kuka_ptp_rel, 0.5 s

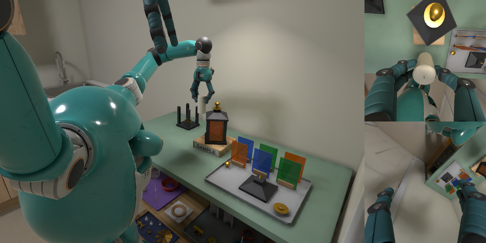R joints -6 146 82 87 -37 116 152, 237 -178 550, 25 0 -97, 0 100 0, 126, tips 0 -75 146, 12 74 147, -12 74 147. L joints 114 101 -80 117 -64 100 1, 347 355 286, 1 1 -100, 75 -66 0, 31, tips 0 24 145, 12 -24 147, -12 -24 146. Torso joints 476. Base. Camera 278 -582 561, -2 92 -38, 100 2 0

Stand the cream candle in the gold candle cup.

L: PTP_REL {A1 -4.54, A2 14.56, A3 1.07, A4 -6.60, A5 -3.53, A6 5.05, A7 -21.39}
L: GRIP(16.4)
